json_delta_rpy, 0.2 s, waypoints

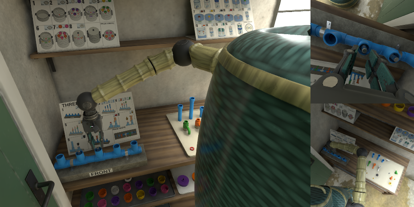R 642 343 143, -2 1 -100, 18 98 0, 30. Base. Camera -90 328 722, 81 -34 -48, -41 -91 -4

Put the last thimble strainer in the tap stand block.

{"arm": {"position": {"x": -1.6, "y": -24.2, "z": 9.8}}}
